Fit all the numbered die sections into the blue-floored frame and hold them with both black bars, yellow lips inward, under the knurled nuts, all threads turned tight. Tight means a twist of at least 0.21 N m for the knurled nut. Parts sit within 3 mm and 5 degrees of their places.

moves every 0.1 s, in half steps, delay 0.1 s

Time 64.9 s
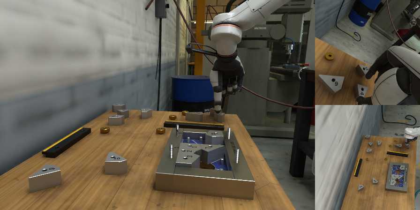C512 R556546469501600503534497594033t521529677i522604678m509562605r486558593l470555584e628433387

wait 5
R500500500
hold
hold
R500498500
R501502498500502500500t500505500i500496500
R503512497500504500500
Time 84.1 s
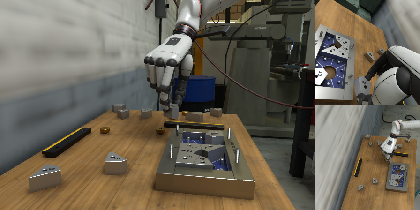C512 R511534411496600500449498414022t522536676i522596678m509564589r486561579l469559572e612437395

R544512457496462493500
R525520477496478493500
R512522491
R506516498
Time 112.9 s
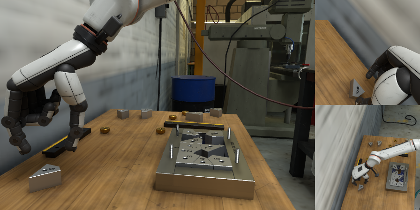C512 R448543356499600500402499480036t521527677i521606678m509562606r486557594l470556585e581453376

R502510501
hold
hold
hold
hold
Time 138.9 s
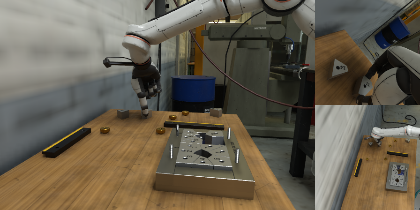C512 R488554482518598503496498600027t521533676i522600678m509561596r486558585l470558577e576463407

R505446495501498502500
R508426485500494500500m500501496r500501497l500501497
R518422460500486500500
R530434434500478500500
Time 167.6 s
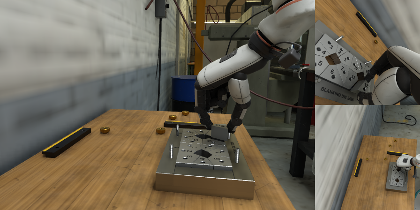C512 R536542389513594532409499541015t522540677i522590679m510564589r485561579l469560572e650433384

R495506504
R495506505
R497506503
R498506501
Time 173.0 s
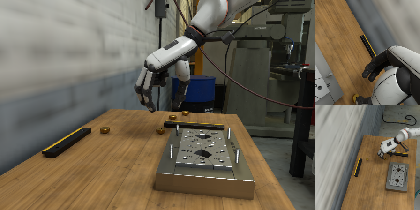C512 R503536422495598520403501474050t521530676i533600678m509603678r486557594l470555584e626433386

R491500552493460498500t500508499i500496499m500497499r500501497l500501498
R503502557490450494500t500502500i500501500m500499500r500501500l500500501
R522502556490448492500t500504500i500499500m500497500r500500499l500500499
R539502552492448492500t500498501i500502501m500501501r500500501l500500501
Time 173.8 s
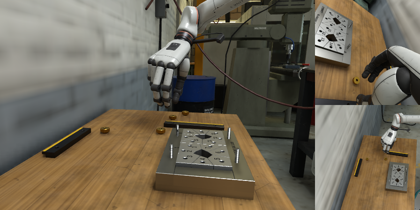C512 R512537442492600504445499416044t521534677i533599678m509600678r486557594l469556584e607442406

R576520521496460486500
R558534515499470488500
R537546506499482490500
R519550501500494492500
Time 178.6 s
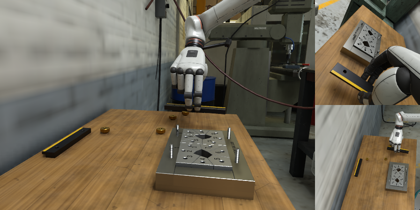C512 R530540446500600501467500405027t521542676i533590678m508590678r486559581l469559573e608442410

R508488462500568500500
R509492458501576502500
R509496456501576504500
R507496459501574504500
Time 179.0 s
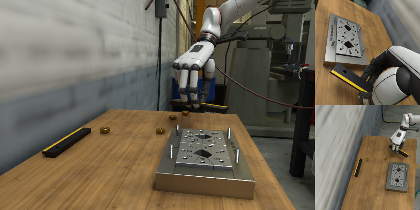C512 R531538438502600500427502432027t521542676i533590678m508590678r486560580l469560572e621435397

R506494463501568504500
R507494465501566504500
R506494469501556504500
R506494476502546501500
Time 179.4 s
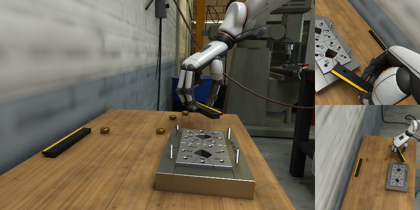C512 R532538430502600500402501480027t521542676i533591678m508590678r486560580l469560572e637432381

R504496478502540501500
R502496479502538501500
R503494481502536501500
R504492484501532502500
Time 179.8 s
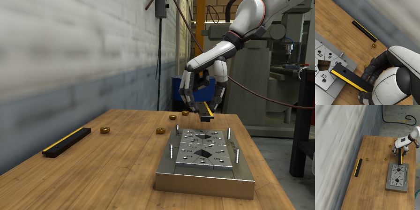C512 R533538425501600500401501513027t521542676i533591678m508590678r486560580l469560572e648433375

R504494484500530500500
R502496485500528500500
R500494484500530500500
R503496482500530500500
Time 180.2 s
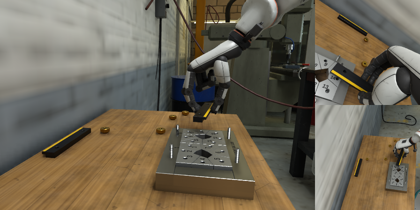C512 R534538421501600499407501536027t521542676i533591678m508590678r486560580l469560572e654434374

R503496482502530499500
R502496485500532500500
R500494485500532500500
R503496481499536498500
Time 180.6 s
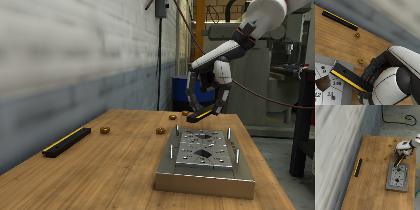C512 R534538418500600500418501557027t521542676i533591678m508590678r486560580l469560572e657434375

R504496476499546498500
R503496474500554500500
R504496470500558500500
R505496465499566498500
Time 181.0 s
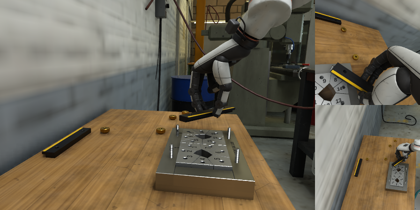C512 R535537413500600500442500582027t521542676i533591678m508590678r486560580l469560572e655434379

R505496464499572496500
R504498462497574497500
R506500461497574497500
R508498462497572497500
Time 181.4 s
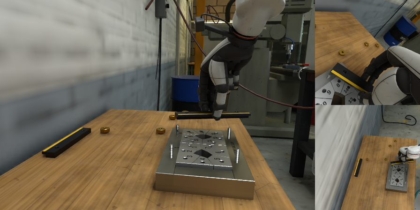C512 R536537405499600500492500600027t521542676i533591678m508590678r486560580l469560572e640432381

R508498461497574497500
R507498459497576497500
R507500459495578495500
R508500461495576497500
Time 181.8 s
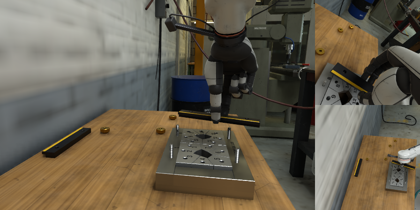C512 R537537396498600501547500588027t521542676i533591678m508590678r486560580l469560572e623433379

R508498462495574497500
R508498462495574497500
R508498461496574499500
R509498458496576499500
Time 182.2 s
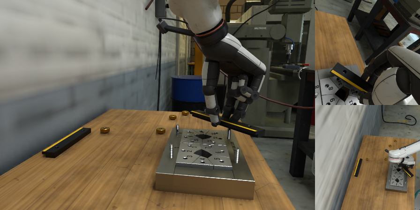C512 R538537388499600501587500549027t521542676i533591678m508590678r486560580l469560572e610437378

R510496460494572500500
R507496467494566500500
R507496473496550499500
R505496482496532499500
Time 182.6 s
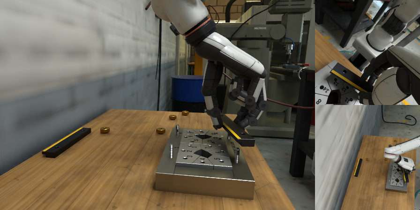C512 R539537380499600501600501497027t521542676i533591678m508590678r486560580l469560572e605438379

R504496491496516501500
R503496497496506501500
hold
hold
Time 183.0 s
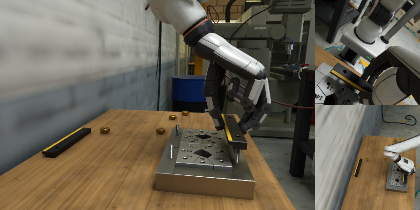C512 R540538377500600501598501482027t521542676i533591678m508590678r486560580l469560572e605439380

hold
R502498501498498499500
R501502502497498497500
R499506502
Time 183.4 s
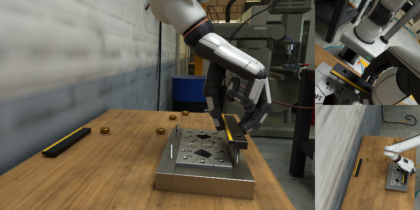C512 R540538377500600499598500482027t521542676i533591678m508590678r486560580l469560572e605439380

R500506500t501528491i498485495m500485495r499501499
R502504499
R502504501
R502506501
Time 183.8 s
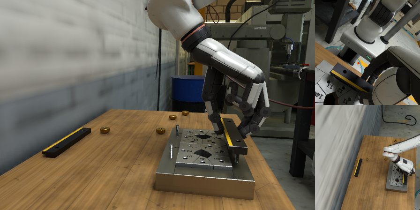C512 R539540377501600499598499483027t521542676i533590678m509591679r485561579l469560572e603439380

R504508501
R502506501
R502506501
R502494501
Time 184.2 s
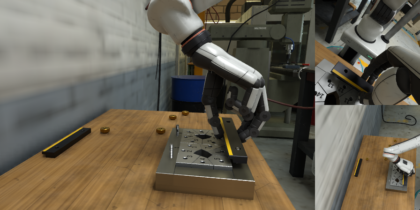C512 R539542377501600499598499483027t520542676i533590677m509591679r485561579l469560572e602440380

hold
hold
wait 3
R502486501
R502478501
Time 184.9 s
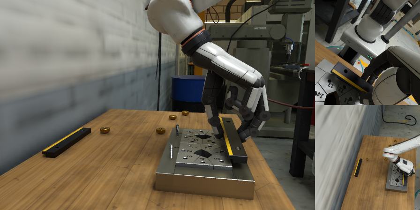C512 R539542377501600499598499483027t520542676i533590677m509591679r485561579l469560572e602440380

R502474501
R504476501t503528491m499484493
R502482499
hold
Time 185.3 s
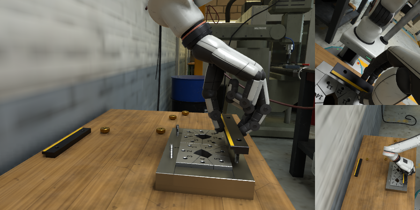C512 R539538377501600499598499483027t520542676i533590677m509591679r485561579l469560572e604439380

hold
R502496501
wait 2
R503496503
hold
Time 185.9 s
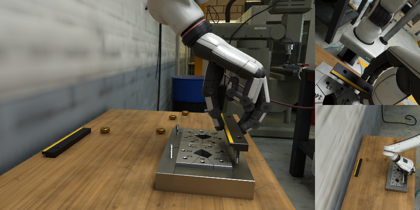C512 R539537377501600499598499483027t521542676i533590677m509590679r485561579l469560572e604439380

hold
R502494501
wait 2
R502496501498502501500
R504502501496504499500
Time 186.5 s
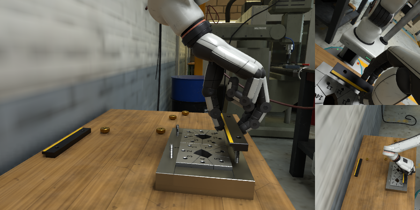C512 R539538377501600499598499482027t521542676i533590677m509590679r485561579l469560572e604439380

R505506503494504500500
R502506501t504529491i498486496
R502504501
R502506501
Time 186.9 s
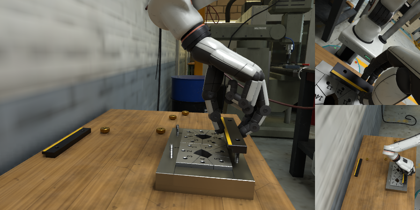C512 R540540378501600496598498480027t522542676i533590678m509590679r485561579l469560572e603439381

R502506501
R502506501
R502506501
R502508501
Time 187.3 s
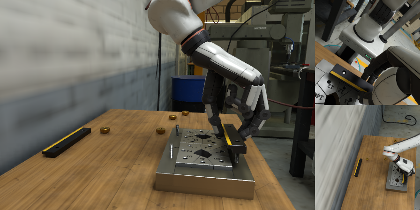C512 R540542378501600495598498481027t522542676i533590678m509590678r485561579l469560572e602440381

R502508499
R502504499
R502502501
R502500501
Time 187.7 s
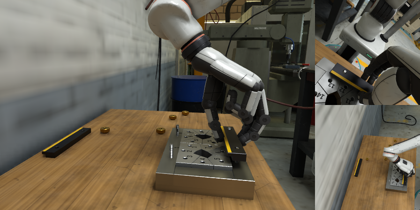C512 R540545377501600496598498481027t522542676i533590678m509590678r485561579l469560572e601440381

R501498502
hold
hold
hold
R502498501t501515496i499493498m500492497
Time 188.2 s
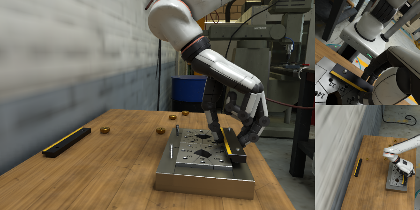C512 R540545377501600496598498481027t522542676i533590678m509590678r485561579l469560572e601440381

R502496501t501500500i500499500m500499500
Rt500499500i500501500m500501500
R502490501t500499500i500502500m500501500
R502484501t500497500i500504500m500504500r500499501l500499501
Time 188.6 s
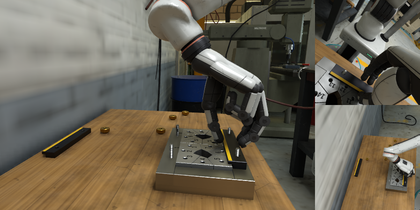C512 R540545378501600496598498480028t522541677i533590678m509591679r485561579l469560572e601440381

R501480502500498500500t500492500i500509500m500509499r500498506l501497504
R493472504500492500500i500507500r500498505l502496506
R481466507502482499500r500498509l501498505
R460476513502464499500
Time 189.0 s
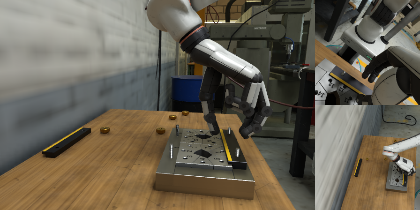C512 R538540378501600495599498485044t522534677i533599678m509599678r486558585l469556577e602440381

R441490518502446499500r500499506l500500502
R429500522502436499500l501500502
R421502524502430499500r500500503l501500502
R418500525502426501500l501500502
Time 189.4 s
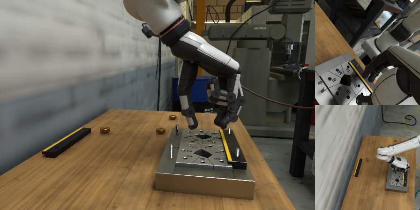C512 R525537382503600496597498526046t522533677i533599678m509600678r486557592l469556580e594444378

R418500527503424503500r500500502l500500502
R420498526503426503500l500500503
R420498526504426505500
R418498527502424506500
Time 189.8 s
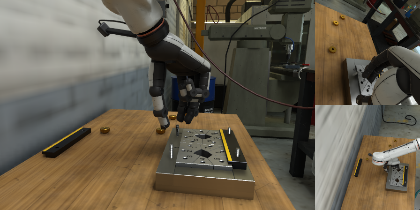C512 R507538388505600498568498573046t522533677i533599678m509600678r486557594l469556583e586449374

R418498525501424504500l501499501
R418498525502424506500
R418498527502424506500
R420496526500426506500
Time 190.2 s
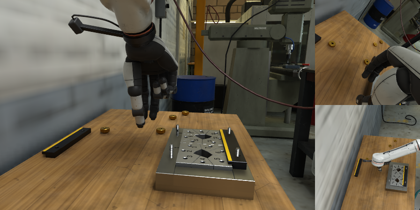C512 R489538394504600500517499599046t522533677i533599678m509600678r486557594l470555585e586449374

R422498526500426506500
R420498526500426506500
R418496527498426507500
R420496526498426507500
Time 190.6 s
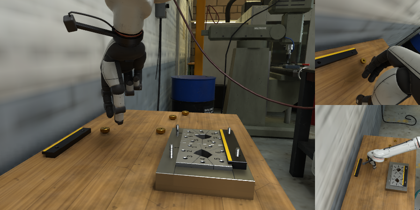C512 R471538400504600501462501593046t522533677i533599678m509600678r486557594l470555585e587448377

R420496526498426507500
R428496524498434507500
R432496525498438507500
R437496521498442507500
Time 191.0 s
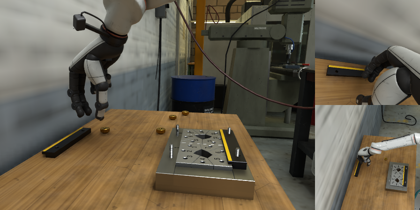C512 R454538405503600501420502560046t522533677i533599678m509600678r486557594l470555585e584450383

R441498520498448507500
R446502521498452507500
R457516518497462505500
R470532512497474505500
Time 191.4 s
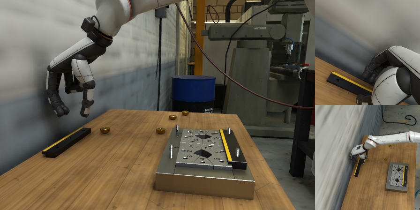C512 R441538409502600501403502526045t522533677i533599678m509599678r486557594l470555585e577457389

R481546505499484502500
R486560502m500512502
R488556501m501517503
R490540503m501519503
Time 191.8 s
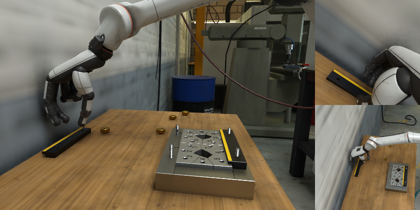C512 R439546410497600501402497517039t522533677i533599678m508587676r486557594l470555585e575459391

R490524503497498490500m501522503
Rm501523502
Rm500524502
R486514504m500524502
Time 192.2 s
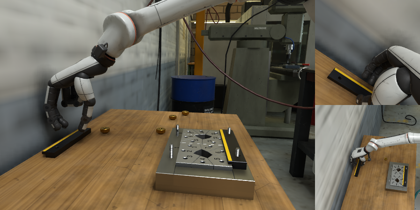C512 R440549410494600501402494517042t522533677i533599678m509592677r486557594l470555585e575459391

Rt500501500i500499500m500524502
R479516506497498482500
R475522509496498478500m501522501
R470530510498496476500
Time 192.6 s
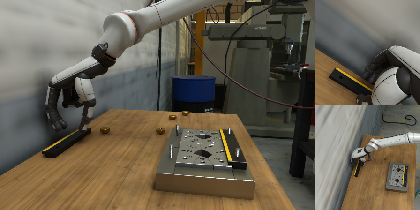C512 R440549409495600500402496519043t522534677i533599678m509597678r486557594l470555585e575459391

R464536514498496478500m501521501
R464540514501494481500m501523501
R469556517m501529502
R473568516m501533502
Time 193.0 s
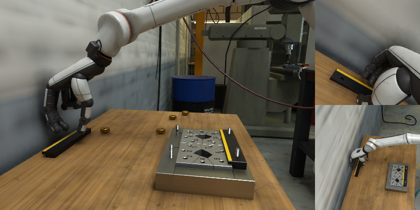C512 R440550408499600496403500522039t522534677i533598678m509589676r486557594l470555585e572462392

R474574518m501536502
R494504502500500500500t499502500i500498500
hold
hold
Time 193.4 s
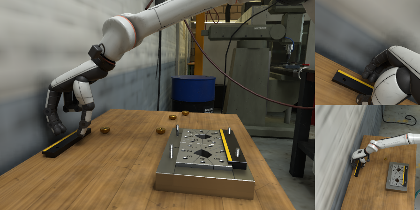C512 R441552407494600495404495526046t521535677i533597678m509607679r486557594l470555585e575459391

Rt500501500m501515500
Rm501517500
R482490509499494488500t500496500i500505500m501522500
R488490509501494487500t500490500i500510500m501529498
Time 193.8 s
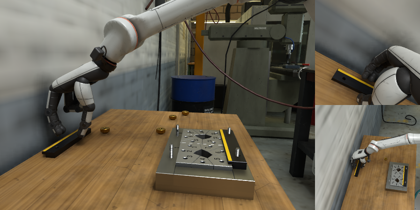C512 R440552407494600496403495525042t521536677i533597678m509602678r486557594l470555585e576458391

R496490509503492487500t500485500i500515500m500536497
R503490510503490487500t500483500i500517500m500541495
R505488509503490487500t500482500i500517500m499541494
R503484510503492487500t500482500i500517500m499539493
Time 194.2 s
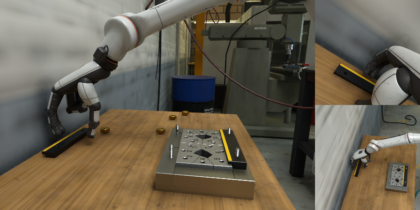C512 R444552408499600498402500521078t521518677i533615678m510620678r486557594l470555585e576458391

R501482510501494489500t500482500i500517500m498538493
R497480511502494493500t500486500i500513500m498535493
R494480510m498529493
Ri500503500
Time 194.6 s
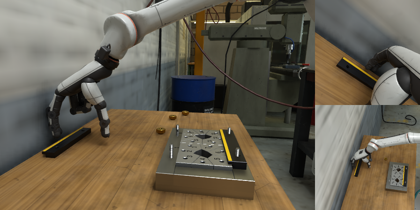C512 R447553408505600500402505517122t521497677i533635678m510645677r486557594l470555585e576458391

R489480507499498498500m498517494
Rm497513495
R487482506500500500500m498511495
R487484506m498509496
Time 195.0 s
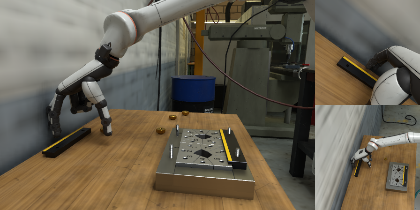C512 R448552409506600500402506516126t521495677i534637678m509648676r486557594l470555585e576458391

Rm498508497
Rm498507497
Rm498507497
Rm498507498
Rm499507498
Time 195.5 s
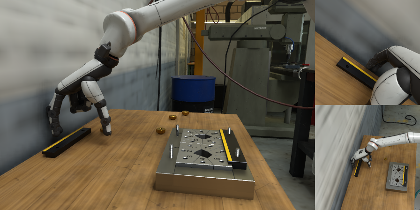C512 R447552409506600500401506516123t521495677i534637678m509642677r486557594l470555585e576458391

Rm499507498
Rm499507498
Rm499507498
hold
Rm499507498
hold
hold
hold
Rm499507499
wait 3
